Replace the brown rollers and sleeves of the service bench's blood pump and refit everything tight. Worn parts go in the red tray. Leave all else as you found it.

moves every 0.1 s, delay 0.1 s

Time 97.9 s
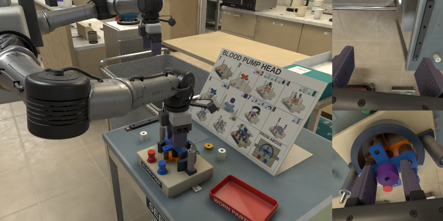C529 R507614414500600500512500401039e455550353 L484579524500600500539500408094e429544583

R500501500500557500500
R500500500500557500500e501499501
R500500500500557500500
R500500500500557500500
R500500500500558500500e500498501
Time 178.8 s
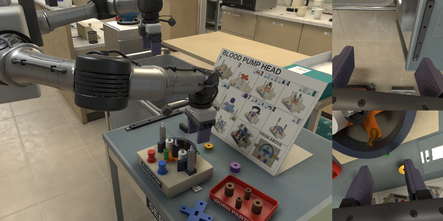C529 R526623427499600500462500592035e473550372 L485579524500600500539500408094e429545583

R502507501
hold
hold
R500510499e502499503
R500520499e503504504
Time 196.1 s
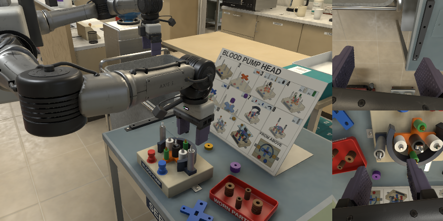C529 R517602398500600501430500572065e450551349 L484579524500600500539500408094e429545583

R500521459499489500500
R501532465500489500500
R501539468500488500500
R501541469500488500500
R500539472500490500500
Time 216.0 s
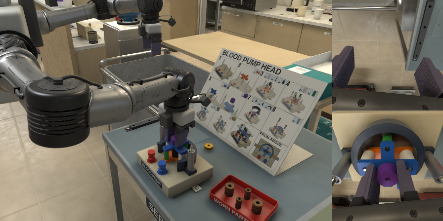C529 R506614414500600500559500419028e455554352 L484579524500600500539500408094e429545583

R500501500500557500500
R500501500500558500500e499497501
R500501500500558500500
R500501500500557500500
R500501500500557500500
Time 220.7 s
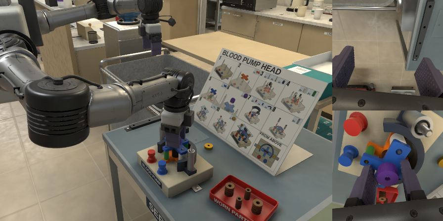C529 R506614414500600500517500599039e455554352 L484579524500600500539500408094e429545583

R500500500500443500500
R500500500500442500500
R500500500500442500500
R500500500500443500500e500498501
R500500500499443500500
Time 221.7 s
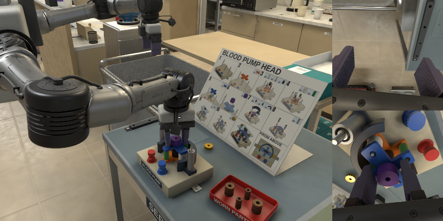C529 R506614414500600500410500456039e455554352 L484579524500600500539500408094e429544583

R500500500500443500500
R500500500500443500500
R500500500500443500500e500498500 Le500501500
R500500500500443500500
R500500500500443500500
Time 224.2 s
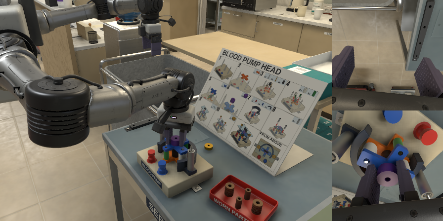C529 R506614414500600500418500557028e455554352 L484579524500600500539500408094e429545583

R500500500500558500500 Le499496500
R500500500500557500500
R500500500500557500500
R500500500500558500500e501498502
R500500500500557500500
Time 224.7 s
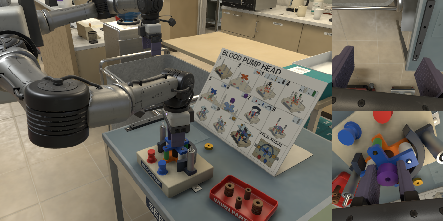C529 R506614414500600500509500600028e455554352 L484579524500600500539500408094e429544583

R500500500500557500500
R500500500500557500500
R500500500500557500500
R500500500500558500500e500498501
R500500500500557500500
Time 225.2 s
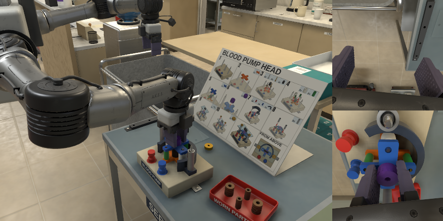C529 R506614414500600500590500543028e455554352 L484579524500600500539500408094e429544584

R500500500500557500500
R500500500500557500500
R500500500500545500500
R500500500500523500500
hold
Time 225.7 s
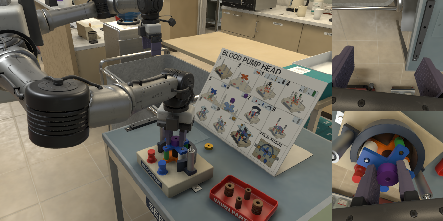C529 R506614414500600500593500464028e455554352 L484579524500600500539500408094e429544584

hold
R500500500500500500511
hold
hold
hold
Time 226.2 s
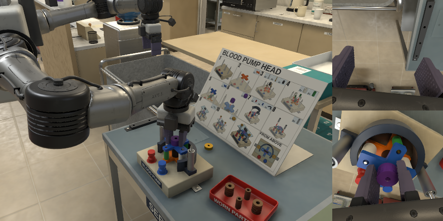C529 R506614414500600500593500462038e455554352 L484579524500600500539500408094e429544584

R500500500500496500500
R500500500500476500500e500497501
R500500500500456500500
R500500500500445500500
R500500500500443500500
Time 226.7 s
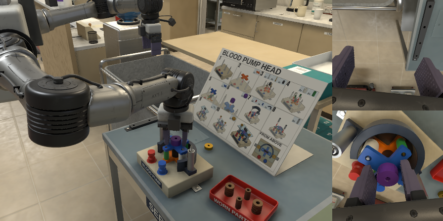C529 R507614414500600500600500504039e455554352 L484579524500600500539500408094e429544584

R500500500500443500500
R500500500500443500500e501497501 Le500500499
R500500500500442500500
R500499500500443500500
R500500500500443500500
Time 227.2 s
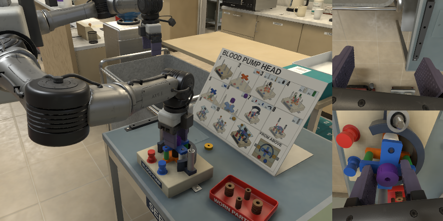C529 R506614414500600500546500589039e455554352 L484579524500600500539500408094e429544583

R500501500500443500500
R500500500500443500500
R500500500499443500500e501498501
R500500500499443500500
R500500500500443500500
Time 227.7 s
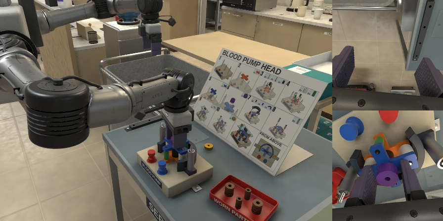C529 R506614414500600500447500585039e455554352 L484579524500600500539500408094e429543583

R500500499500443500500
R500500500500442500500e499498500
R500500500500442500500
R500500500500443500500
R500500500500443500500
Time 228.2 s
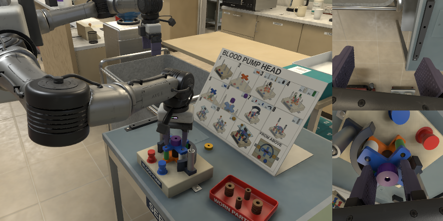C529 R507614414500600500400500496039e455554352 L485579524500600500539500408094e429543584

R500500500500443500500
R500500500500443500500e500498501
R500500500500443500500 Le501503499
R500499500500443500500
R500500500500443500500e499498500
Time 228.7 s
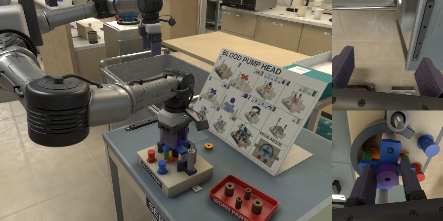C529 R507614414500600500453500412039e455554352 L484579524500600500539500408094e429544583

R500500500500443500500
R500500500500443500461
R500501500500443500500
R500500500500447500500
R500500500500466500500
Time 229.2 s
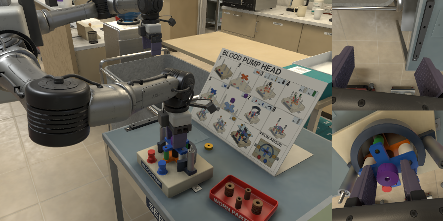C529 R506614414500600500552500415039e455554352 L484579524500600500539500408094e429544583

R500500500500491500500
R500500500500521500500e500497501
R500501500500544500500
R500501500500555500500
R500501500500557500500
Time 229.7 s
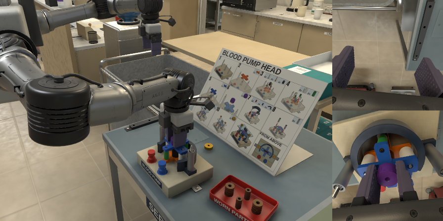C529 R507614414500600500532500405027e455554352 L484579524500600500539500408094e429544583

R500501500500557500500
R500501500500558500500e499498500
R500501500500558500500
R500501500500557500500
R500501500500557500500
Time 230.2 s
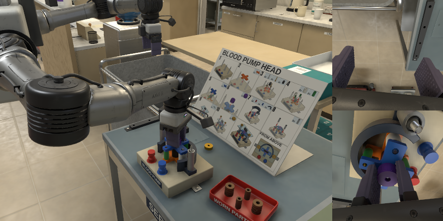C529 R506614414500600500427500432027e455554352 L484579524500600500539500408094e429544583

R500500500500557500500
R500500500500557500500e500499501
R500500500500558500500
R500500500500558500500
R500500500500557500500
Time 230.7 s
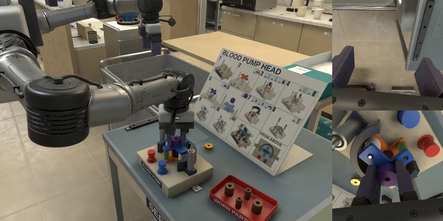C529 R506614414500600500404500529027e455554352 L484579524500600500539500408094e429544584

R500500500500557500500e500498501
R500500500500557500500
R500500500500557500500
R500500500500557500500
R500500500500557500500
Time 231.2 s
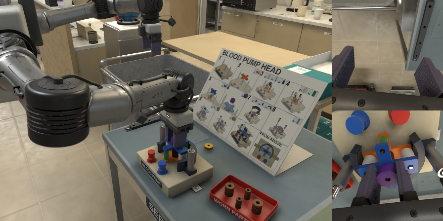C529 R506614414500600500477500597027e455554352 L484579524500600500539500408094e429544584

R500500500500557500500e501498501 Le500501500
R500500500500557500500
R500500500500557500500
R500500500500557500500
R500500500500558500500
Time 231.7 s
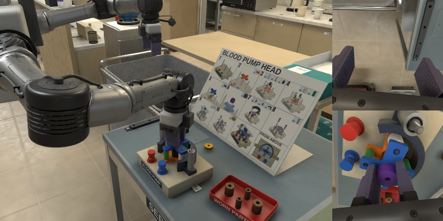C529 R506614414500600500565500576027e455554352 L484579524500600500539500408094e429544584

R500500500500558500500e500498501
R500500500500557500500
R500500500500557500500
R500500500500554500500
R500500500500534500500
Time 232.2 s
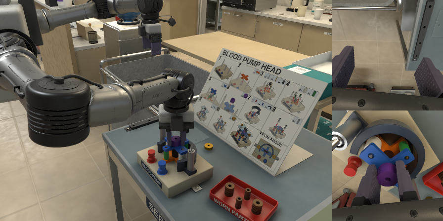C529 R506615414500600500597500474027e455554352 L484579524500600500539500408094e429544584

R500500500500513500500
hold
hold
R500500500500500500512
hold
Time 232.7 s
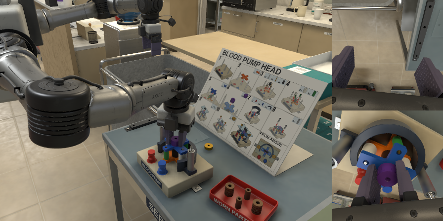C529 R506615414500600500593500463027e455554352 L484579524500600500539500408094e429544584

hold
hold
R500500500500496500500
R500500500500477500500
R500500500500456500500e499498501
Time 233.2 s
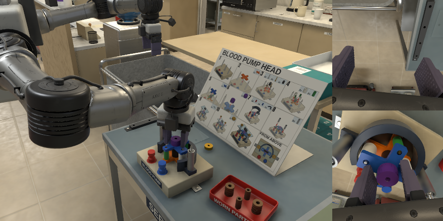C529 R507614414500600500597500476039e455554352 L484579524500600500539500408094e429544584

R500500500500445500500
R500499500500443500500
R500500500500443500500
R500500500500443500500e500498500 Le500501500
R500500500500443500500
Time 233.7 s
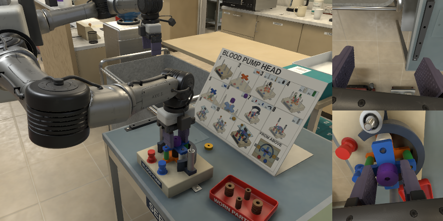C529 R506615414500600500571500570039e455554352 L484579524500600500539500408094e429544584

R500500500500443500500
R500500500500443500500
R500500500500443500500
R500500500500443500500e500498501
R500500500500443500500
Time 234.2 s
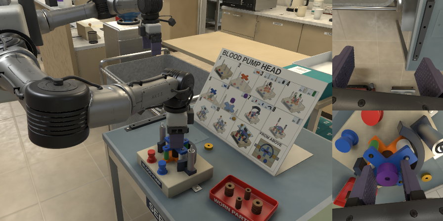C529 R506614414500600500465500594039e455554352 L484579524500600500539500408094e429544584

R500500500500443500500
R500501500499443500500
R500500500500443500500
R500499500500443500500e500497500 Le500500499
R500500499500443500500
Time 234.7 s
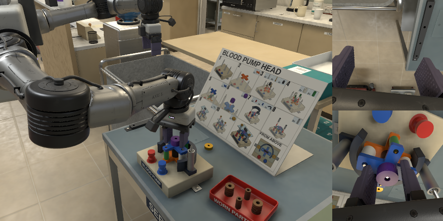C529 R506615414500600500401500517039e455554352 L484580524500600500539500408094e429544584

R500499500500442500500
R500500500500443500500
R500501500500443500500
R500500500500443500500e500499500
R500500500500443500500
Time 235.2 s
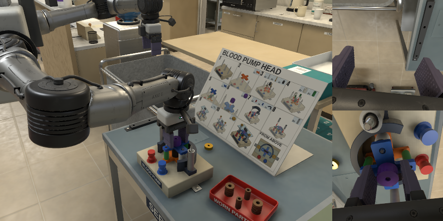C529 R506614414500600500436500423039e455554352 L484579524500600500539500408094e429544583

R500500500500443500500
R500500500500443500500
R500500500500443500500e499498500
R500500500500443500461
R500500500500443500500
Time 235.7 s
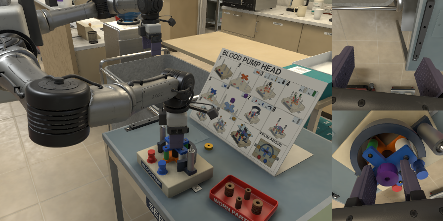C529 R506614414500600500524500403039e455554352 L484579524500600500539500408094e429544584

R500500500500447500500
R500500500500466500500
R500500500500490500500
R500500500500521500500e499497500
R500500500500544500500
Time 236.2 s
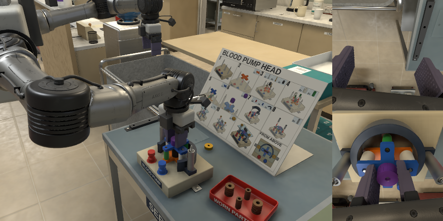C529 R506614414500600500558500419028e455554352 L484579524500600500539500408094e429544584

R500500500500554500500
R500500500500556500500
R500500500500557500500
R500500500500556500500e499498500
R500500500500556500500
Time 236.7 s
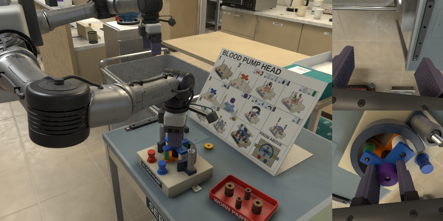C529 R506615414500600500462500407028e455554352 L484579524500600500539500408094e429544584

R500500500500556500500
R500500500500556500500
R500500500500557500500
R500500500500556500500e500498500 Le500501500
R500500500500557500500
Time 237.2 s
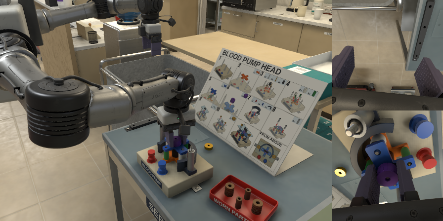C529 R506615414500600500401500484028e455554352 L484579524500600500539500408094e429544584

R500500500500557500500
R500500500500553500500
R500500500500534500500
hold
hold
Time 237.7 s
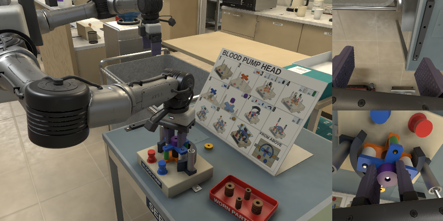C529 R506615414500600500414500552027e455554352 L484579524500600500539500408094e429544584

hold
R500500500500525500500
R500500500500548500500e501497501 Le500501500
R500500500500558500500
R500500500500555500512
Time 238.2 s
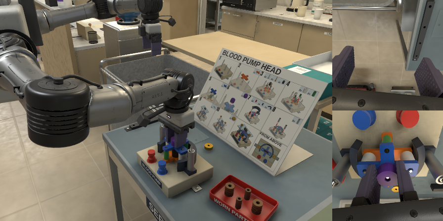C529 R507615414500600500460500592029e455554352 L485579524500600500539500408094e429544584

R500500500500537500500
R500500500500516500500
hold
hold
hold
hold
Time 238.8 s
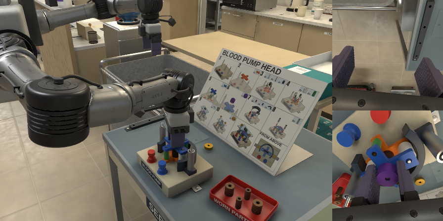C529 R506615414500600500481500598028e455554352 L484579524500600500539500408094e429544584

hold
hold
hold
hold
hold
R500486501
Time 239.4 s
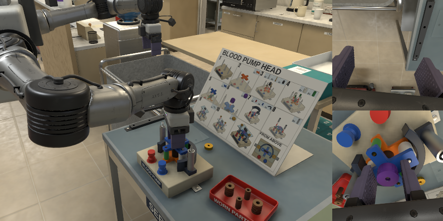C529 R506615414500600500481500598039e455554352 L484579524500600500539500408094e429544584

R500474501500499500493
R501475503500495500500
R501486507500490500500
R502494512500485500500
R503500515500482500500
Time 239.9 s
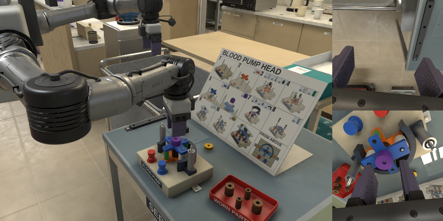C529 R507605418500600500465500594032e456552353 L484579524500600500539500408094e429544584

R504504516500482500500e512495511
R503505517500481500500
R503505517500481500500
R503506518500482500500
R503507518500482500500
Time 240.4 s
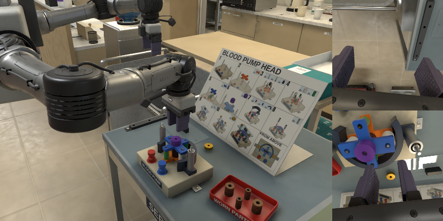C529 R508608426500600500439500579032e462551359 L484579524500600500539500408094e429545583

R503507517500482500500
R503508516500482500500
R504508517500482500500
R503508517500482500500
R503508517500481500500e512498515
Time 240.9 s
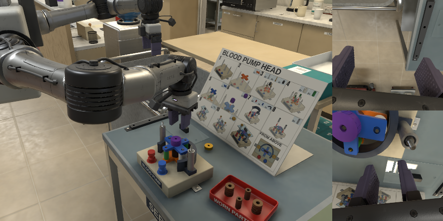C529 R510612436500600500414500551032e469551366 L484579524500600500539500408094e429545583

R503508517500481500500
R503508517500482500500
R503508516500482500500
R503508516500482500500
R503508516500482500500
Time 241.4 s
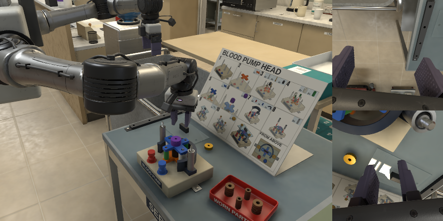C529 R512616444500600500403500523032e474551374 L484579524500600500539500408094e429545583

R503508517500482500500
R503508517501482500500
R503508517501482500500
R503508517500481499500e509500516
R503508517500481499500e509498517
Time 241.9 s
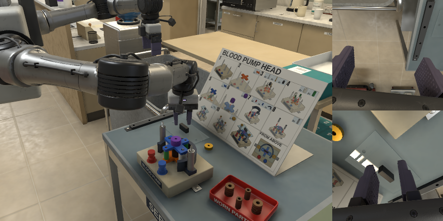C529 R513621453500600500401500489032e479553382 L484579524500600500539500408094e429545583

R503508517500482500500e508502515
R503508517500482500500e508505516
R503508516500482500500e507505515
R503509516500482500500e507505516
R503509515500485500500e507504517
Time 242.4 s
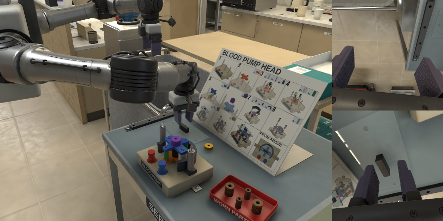C529 R515625462500600500410500456032e483555390 L484580524500600500539500408094e429545584

R503509514500488500500
R502506509
R500503503500498500500
hold
hold
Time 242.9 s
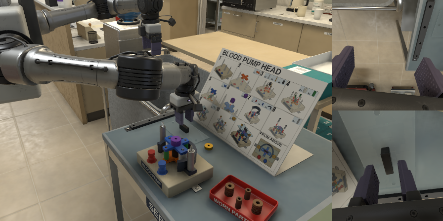C529 R515628466500600500416500446032e485556395 L484579524500600500539500408094e429545583

R500510499500499500500
R501519499500498500500
R500522499
R500517500
R500510500
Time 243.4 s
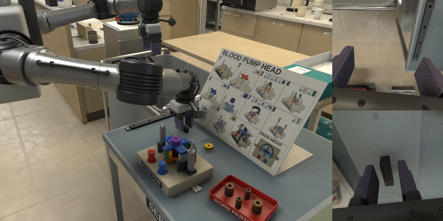C529 R515636465500600500417500445032e485560396 L484579524500600500539500408094e429545583

hold
hold
hold
R500499500500500500468
hold
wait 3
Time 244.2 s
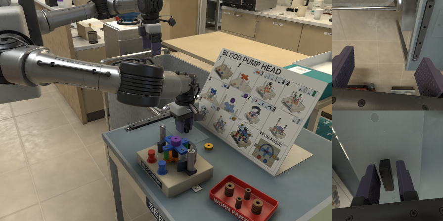C529 R516636465500600500417500445019e485560396 L484579524500600500539500408094e429545583

hold
hold
hold
R500492499
R500478499
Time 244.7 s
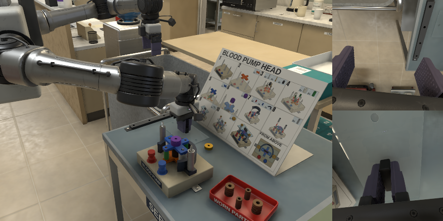C529 R515634465500600500417500445013e485560396 L484579524500600500539500408094e429545583

R499466492e495482487 Le500499500
R497462481e491478478
R495462470
R493463465
R492464462500501500500
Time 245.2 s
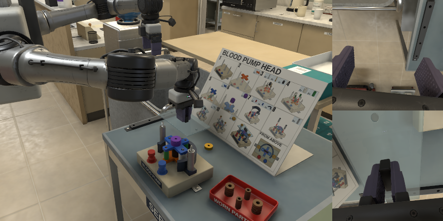C529 R514616454500600500417500445013e479551383 L484579524500600500539500408094e429545583

R492468460
R492471457
R492474455
R492480453e469498463
R491489451
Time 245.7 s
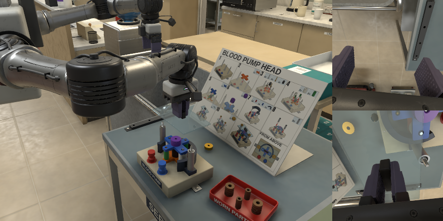C529 R509602431500600500416500445013e465548363 L484579524500600500539500408094e429545583

R491498454
R492505461500501500500
R495506473
hold
R500500498
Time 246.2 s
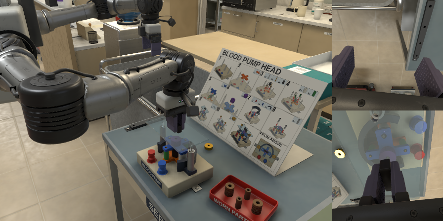C529 R506603414500600500416500446013e454552351 L484579524500600500539500408094e429544583

hold
hold
R501505500
R501510500
R501508500
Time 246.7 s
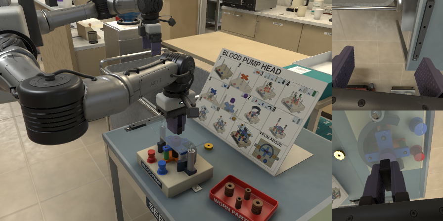C529 R506605414500600500416500446013e454552352 L484579524500600500539500408094e429544583

hold
hold
hold
R500505501
R500509501
R500507500
